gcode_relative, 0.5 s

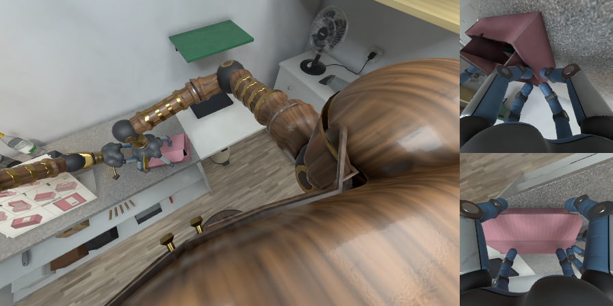R 589 104 133, 14 -5 -99, 88 46 10, 146, tips 0 -83 179, 82 0 179, 0 82 179, -82 0 179. L 708 192 91, 20 -75 -64, -17 61 -77, 28, tips 0 24 179, 23 -1 179, 0 -24 179, -24 0 179. Base. Camera 93 -30 850, 40 -24 -88, -51 -86 0

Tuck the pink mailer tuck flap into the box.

T1 G91 G1 X2.5 Y-0.9 Z3.4 A2.5 B6.2 C0.2 S146.1
T2 G91 G1 X-0.2 Y0.5 Z1.2 A0.0 B0.0 C0.0 S28.0
T2 M100 (index) 1.0 0.9 -0.4
